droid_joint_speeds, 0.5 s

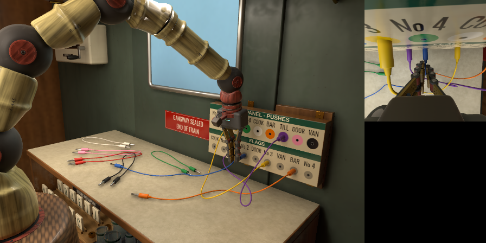R joints -2 24 24 77 6 44 -22, 731 39 119, 19 7 -98, 34 -94 -1, 3. Torso joints 190. Base. Camera 156 -710 486, 43 87 -25, 90 -44 1

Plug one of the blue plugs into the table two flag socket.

[0.00, -0.03, 0.01, 0.02, 0.01, -0.02, -0.02, 0.79, 0.000, 0.000, 0.000, 0.000]
